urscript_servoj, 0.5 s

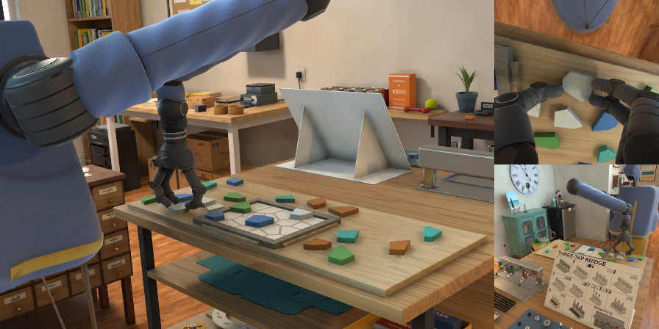R joints 109 9 -108 129 -66 5 102, 478 90 867, 0 2 -100, -28 96 2, 43, tips 0 -33 159, 15 32 160, -15 32 160. Torso joints 616. Camera -273 -1321 1341, 55 80 -23, 81 -58 -6
servoj([1.8997, 0.1555, -1.8929, 2.2511, -1.1491, 0.0811, 1.7829])
rq_move(184)
set_thumb([0.000, -0.033, 0.159])
set_index([0.015, 0.032, 0.160])
set_middle([-0.015, 0.032, 0.160])
set_torso([0.616])

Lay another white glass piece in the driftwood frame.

servoj([1.9346, 0.1651, -1.8786, 2.2605, -1.1445, 0.1184, 1.7539])
rq_move(209)
set_thumb([0.000, -0.027, 0.157])
set_index([0.015, 0.028, 0.159])
set_middle([-0.015, 0.028, 0.159])
